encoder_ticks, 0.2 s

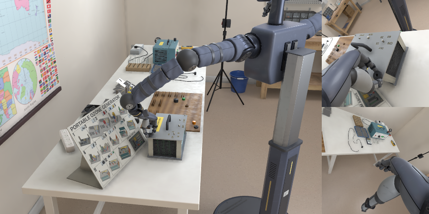R joints 41 123 -11 118 117 -70 19, 362 -411 545, 0 0 -100, 100 0 0, 96, tips 15 -12 123, 21 106 124, 4 106 125, -13 107 122, -28 104 102. L joints 35 94 -87 55 -28 83 31, 201 659 130, 1 -1 -100, -5 100 -1, 10, tips 15 -29 124, 15 -63 126, 6 -45 63, -10 -42 56, -22 -42 51. Torso joints 920. Base. Camera -927 1446 909, 72 -55 -42, -60 -80 0
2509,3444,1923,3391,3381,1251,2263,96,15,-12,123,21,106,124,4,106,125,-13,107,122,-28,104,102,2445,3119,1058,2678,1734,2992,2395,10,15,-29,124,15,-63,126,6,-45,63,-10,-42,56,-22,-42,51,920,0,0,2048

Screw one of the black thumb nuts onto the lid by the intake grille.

2510,3445,1924,3392,3382,1251,2264,96,15,-12,123,21,106,124,4,106,125,-13,107,122,-28,104,102,2470,3080,1127,2676,1503,3082,2250,0,16,-41,120,17,-49,121,6,-45,63,-11,-43,56,-21,-42,51,920,0,0,2048
